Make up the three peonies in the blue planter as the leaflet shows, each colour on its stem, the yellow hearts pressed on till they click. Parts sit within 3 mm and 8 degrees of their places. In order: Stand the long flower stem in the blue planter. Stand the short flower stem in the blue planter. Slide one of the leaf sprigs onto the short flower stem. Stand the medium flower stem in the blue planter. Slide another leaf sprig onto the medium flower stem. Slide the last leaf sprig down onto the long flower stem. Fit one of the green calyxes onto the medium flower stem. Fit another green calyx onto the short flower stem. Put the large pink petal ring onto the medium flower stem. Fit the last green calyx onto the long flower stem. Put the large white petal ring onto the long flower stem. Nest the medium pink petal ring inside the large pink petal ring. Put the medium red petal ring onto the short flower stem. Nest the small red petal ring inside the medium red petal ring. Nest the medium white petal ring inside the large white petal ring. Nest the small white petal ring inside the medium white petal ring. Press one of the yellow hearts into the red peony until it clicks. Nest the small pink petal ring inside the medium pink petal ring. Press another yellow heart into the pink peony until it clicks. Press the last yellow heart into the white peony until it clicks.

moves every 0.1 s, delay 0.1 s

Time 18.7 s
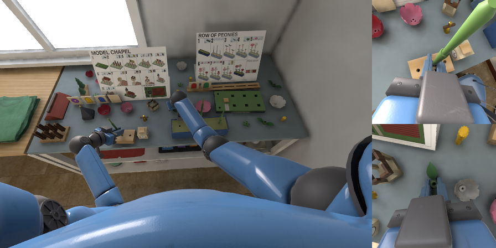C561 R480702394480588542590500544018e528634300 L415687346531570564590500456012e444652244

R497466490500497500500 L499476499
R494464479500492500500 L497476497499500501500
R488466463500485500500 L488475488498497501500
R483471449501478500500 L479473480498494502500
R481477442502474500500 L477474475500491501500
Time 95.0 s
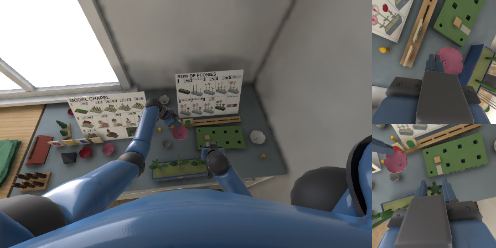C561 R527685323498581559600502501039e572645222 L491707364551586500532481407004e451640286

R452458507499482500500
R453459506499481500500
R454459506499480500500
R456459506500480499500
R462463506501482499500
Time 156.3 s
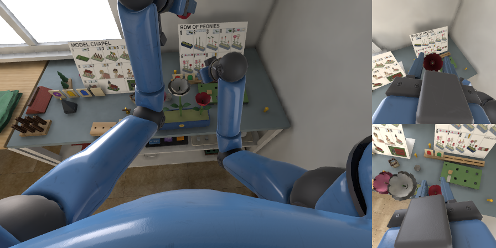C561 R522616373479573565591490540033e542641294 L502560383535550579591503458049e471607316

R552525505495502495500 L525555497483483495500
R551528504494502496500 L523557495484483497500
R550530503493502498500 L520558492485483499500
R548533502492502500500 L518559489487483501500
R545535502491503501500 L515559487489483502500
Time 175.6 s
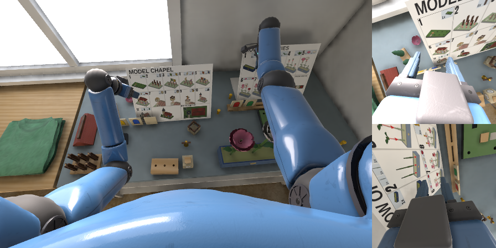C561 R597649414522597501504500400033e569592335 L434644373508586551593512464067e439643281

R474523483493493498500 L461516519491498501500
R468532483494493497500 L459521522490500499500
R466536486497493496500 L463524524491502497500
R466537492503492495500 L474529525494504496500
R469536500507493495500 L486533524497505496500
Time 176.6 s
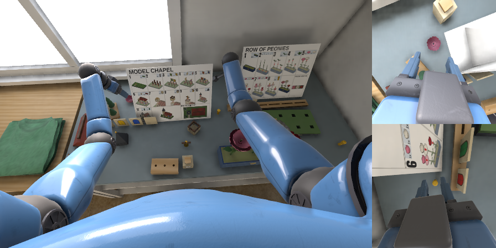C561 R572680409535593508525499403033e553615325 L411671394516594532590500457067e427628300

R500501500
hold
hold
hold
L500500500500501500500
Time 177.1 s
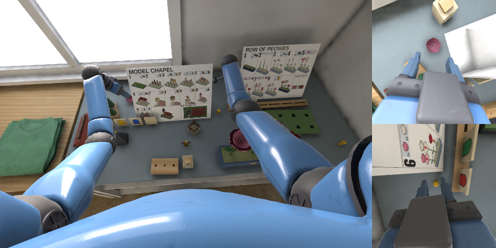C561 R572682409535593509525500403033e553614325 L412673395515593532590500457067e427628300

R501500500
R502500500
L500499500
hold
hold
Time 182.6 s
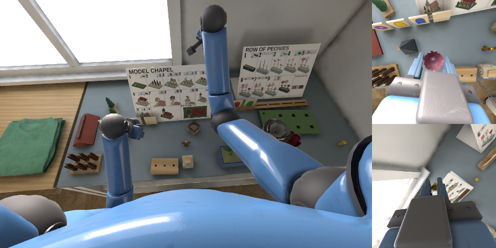C561 R522613406506582557577533445018e534620318 L448660327498594535597510478050e446652241

R447517466498478496500 L549502476500493494500
R451520463497478495500 L541503481500495494500
R456523459498477494500 L530502487500497495500
R460524456498476493500 L519501492500498497500
R466525454499475492500 L510501496
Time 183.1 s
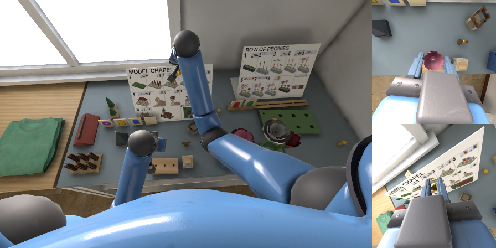C561 R493622386490584554596523482018e526630304 L471660315502593536600502490050e443652234

R474525452500474492500
R485524454501474491500
R496522459503474490500
R510518467505476490500
R522514475508479491500
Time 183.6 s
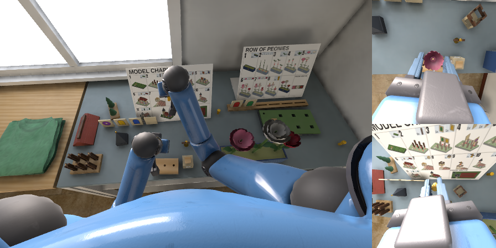C561 R482636361479585548595506531018e528641287 L474661314503593536600500491050e442652234

R534513488511484491500
R539515498513489492500
R532522504510494494500
R521527506507498496500
R511524505504500498500
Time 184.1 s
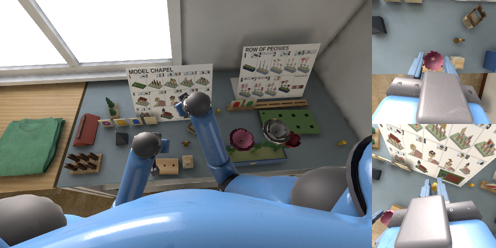C561 R498645356478579557582484554018e542650269 L474661314503593536600500491050e442652234

R504518502
R500509500
R500503500
hold
hold
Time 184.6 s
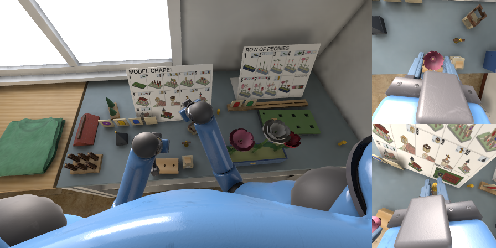C561 R501653357479577560582480554018e547651263 L474661314503593536600500491050e442652234

R500499500 L500499500
R500496500e500497500 L500496500e500497501
R500491500e500491499 L500491500e500491500
R500485500e500485499 L500486500e500485500
R500480499e500481500 L500480500e500481501
R500475499e499479501 L500475500e501480503
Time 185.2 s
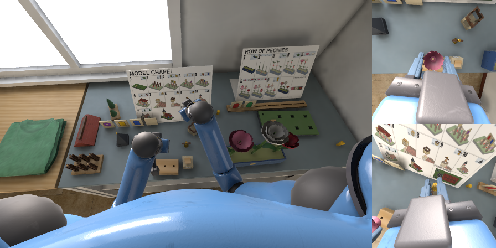C561 R501653357479577560582480554018e546651263 L474661314503593536600500491050e442652234

R500474500e499479502 L500474499e502480503
R500478500e499480501 L500478499e501480501
R500480500e500480500 L500480500e500480500
R500480500e500480499 L500480500e500480500
R500480500e500480499 L500480500e500480500
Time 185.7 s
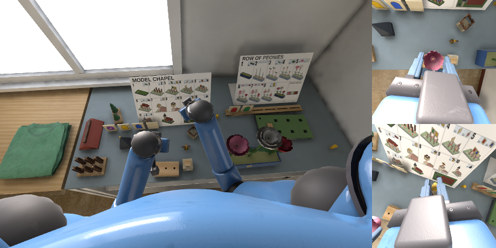C561 R501651357479577560582480554018e546651264 L474659314503593536600500491050e443652235

R500480500e500480499 L500480500e500480501
R500481500e501480499 L500481500e500480500
R500481500e501480499 L500481500e500480500
R500480500e500480500 L500480500e500480500
R500480500e500480499 L500480500e500480500
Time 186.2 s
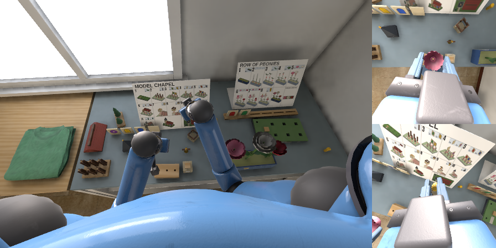C561 R501652357479577560582480554018e546651264 L474659314503593536600500491050e443652235

R500479500e500480499 L500479500e500480500
R500480499e501480499 L500480500e500480500
R500480499e501480499 L500481500e500480500
R500483500e501480498 L500483500e499480498
R500488500e502483496 L500488499e498482496
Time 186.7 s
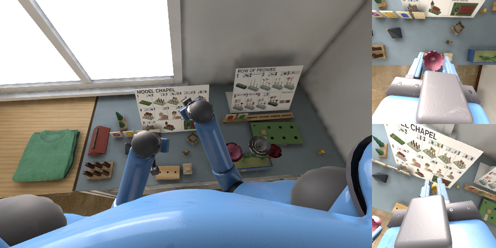C561 R501652357479577560582480554018e546651264 L474659314503593536600500491050e443652235

R500495500e502491497 L500495499e498490497
hold
hold
hold
hold
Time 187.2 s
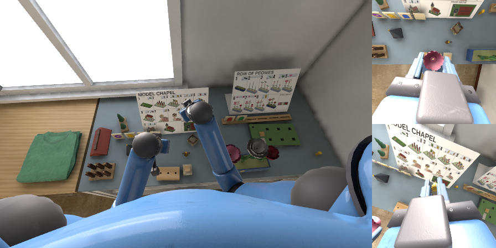C561 R501653357479577560582480554018e547651263 L474661314503593536600500491050e442652234

hold
B500497500
B499490500
B498482500
B497475499
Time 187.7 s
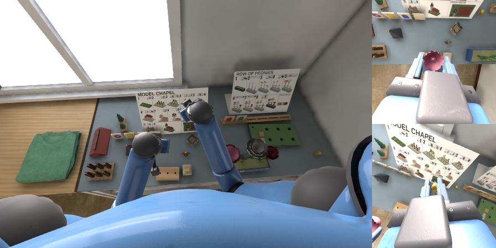C561 R501653357479577560582480554018e548651263 L474661314503593536600500491050e444652234

B496468499
B496462499
B495456499
B495452499
B495450499
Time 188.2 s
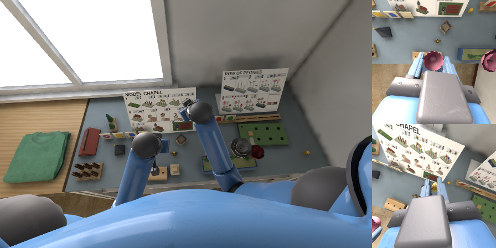C561 R501653357479577560582480554018e547651263 L474661314503593536600500491050e442652234

B495448499
B494447499
B494448499
B494450499
B495452499
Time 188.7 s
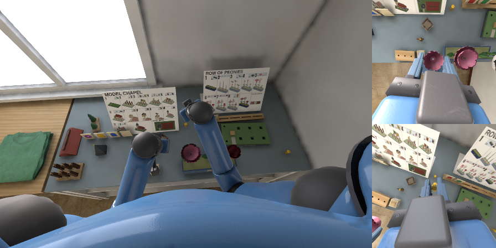C561 R501653357479577560582480554018e546651263 L474661314503593536600500491050e442652234

B495456499
B496462499
B497468499
B498474499
B498482500
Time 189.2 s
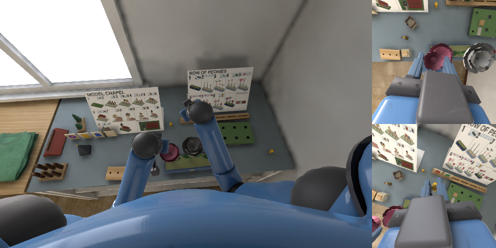C561 R500653357479577560582481554018e545651263 L473661314503593536600501491050e441652234

B498490500
hold
hold
hold
hold
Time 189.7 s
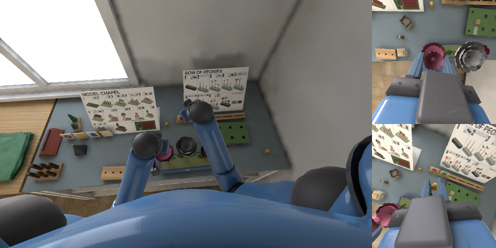C561 R501653357479577560582480554018e546651263 L474661314503593536600501491050e442652234

hold
hold
hold
hold
hold
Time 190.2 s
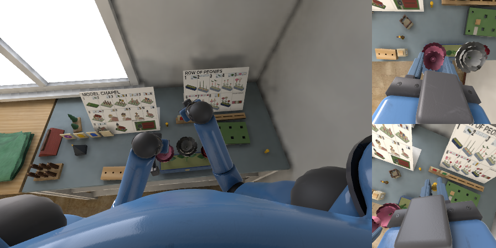C561 R501653357479577560582480554018e546651263 L473661314503593536600501491050e442652234

L500507500
L503514500
L503514500
L502511500
L501506500
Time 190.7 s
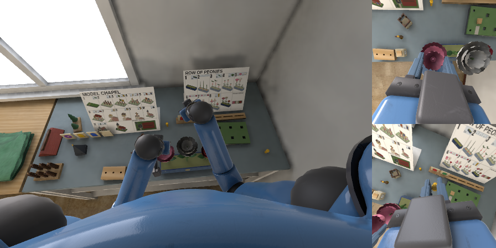C561 R501653357479577560582480554018e547651263 L475665314503593536600500491050e441651232

hold
L500500500
hold
R501501499 L500501500
R505504492497500499500 L501507500
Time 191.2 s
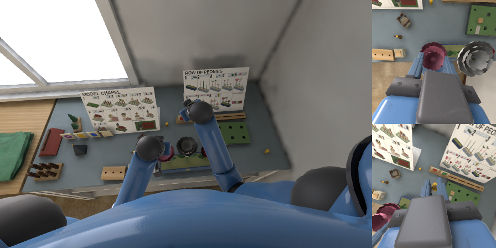C561 R501653357479577560582480554018e547651263 L475667314503593536600500491050e440651231

R510509483493500498500 L501514500
R518515474489499497500 L501515500
R526521467487498497500 L500512500
R531523464489498500500 L500509500
R534525464491499502500 L500507499
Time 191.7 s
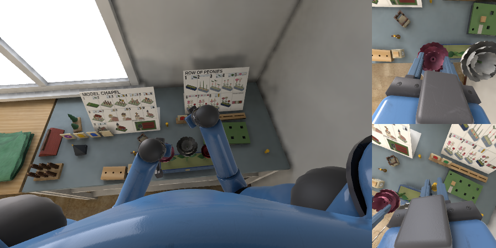C561 R509660346481586548580485558018e550652257 L475673314503593536600500491050e439651229

R532525463492501502500 L500504499
R528524463492502502500
R521521467492502501500 L500500500
R514518473493502500500
R509513482495501499500
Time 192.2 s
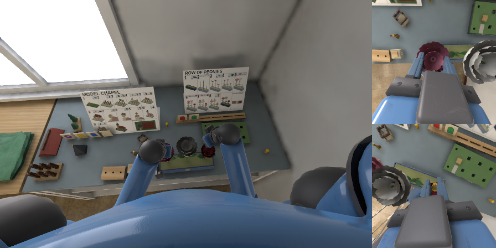C561 R524673327478591534581498558018e558651236 L475675314503593536600500491050e438651228

R505509489497500499500
R502505495
R500502499499500500500
hold
hold
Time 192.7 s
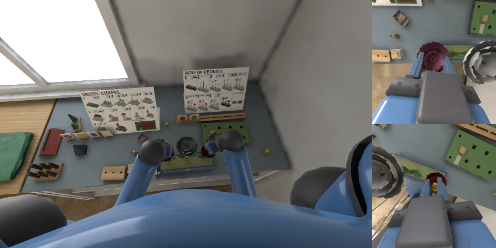C561 R527677321479593529582500557018e559650231 L475675314503593536600500491050e438651228

R500507500 L500501500
R500514500 L500502500500500500510
R501515500 L500501500500500500508
R501512500
R500509500
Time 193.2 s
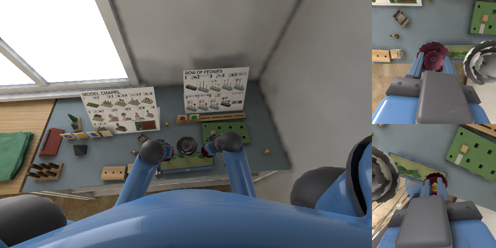C561 R527682321479593529582500557018e559649230 L475676314503593536600500491050e438651227

R500507500
R500504500
hold
hold
L500499499
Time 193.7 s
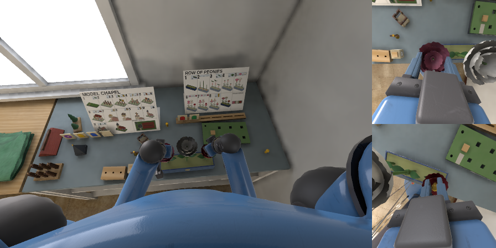C561 R527686321479593529582500557018e559649229 L475676314503593536600500491058e438651228

L500492499
L500485501500500500475
L499485509501502500500
L498489520502504500500
L496497536503507501500
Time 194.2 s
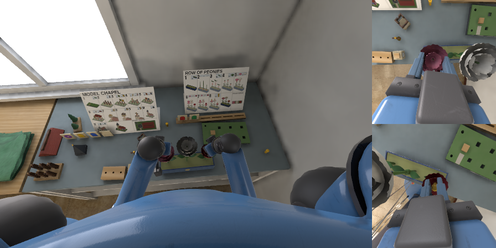C561 R527685321479593529582500557018e559649229 L475670317504593537599500489042e440651230

L495504550504510501500
L494511556504512501500
L494516558505514501500
L495522557505514500500
L495527554505513498500
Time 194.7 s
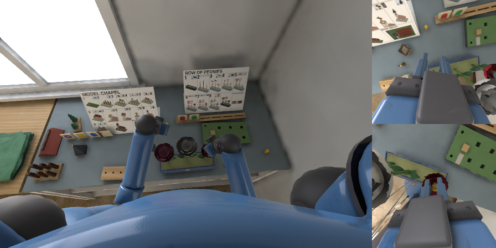C561 R527686321479593529582500557018e559649228 L472676345511590542595503468033e447652246

L496531552505512497500
L497535549505511497500
L498540545505510497500
L499544540505509497500
L500547534504507496500
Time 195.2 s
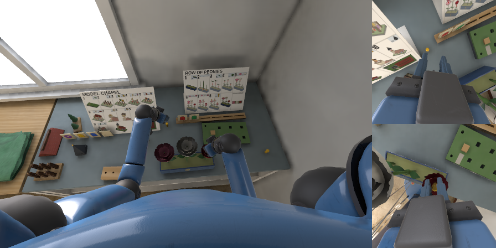C561 R527685321479593529582500557018e559649229 L470695372525586545586502448033e448649264

L500548527503505496500
L500545517503503497500
L500540510
L500529504
L500518500
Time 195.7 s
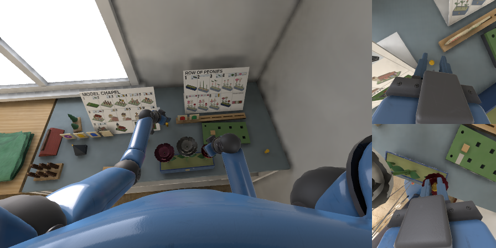C561 R527686321479593529582500557018e559649228 L470719384533582547582500443033e448643280

L500510499
hold
hold
hold
R500503500 L501506499
R500506500 L501512499
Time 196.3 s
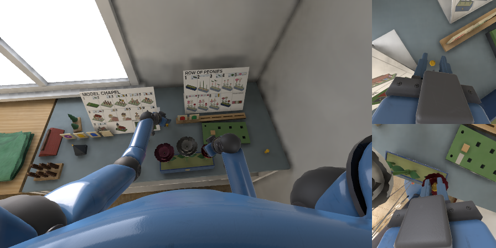C561 R527686321479593529582500557018e559649229 L470723384532582547582500443033e448642283

R500508500 L500515499
R500509499 L500516499
R500511498 L500513500
R501512499 L500509501
R501513500
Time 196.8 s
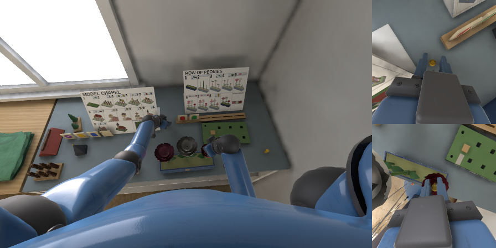C561 R527687322479593530582500557018e560649229 L470730384533582547582500443033e448639289

L500502501
R501512499
L501501501500501500467
hold
L500500502
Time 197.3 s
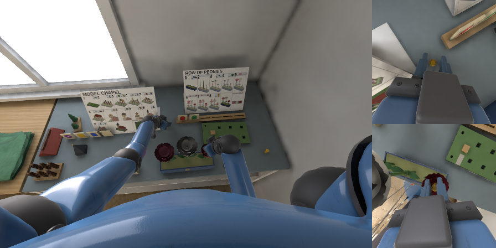C561 R527687322479593530582500557018e560649229 L470731384533582547582500442033e448638290

hold
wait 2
R501511499
R501506499
R501501499
R501498500
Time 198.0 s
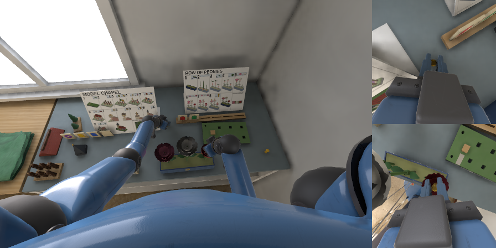C561 R527687321479593530582500557018e560649229 L470731384533582547581500442018e448638290

R500495500
R500495499
hold
hold
hold
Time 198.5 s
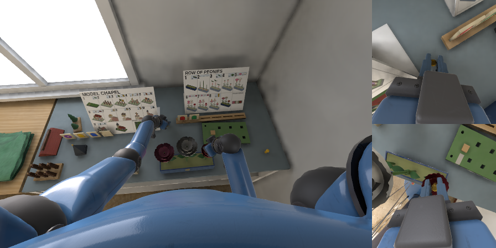C561 R527686321479593529582500557018e559649228 L470731383533582547581500442018e448638290

R500502500 L501490500
R500504500500500500510 L501478499
R500503499500500500508 L503469494500501499500
L506463487499502498500
L508458479499503498500
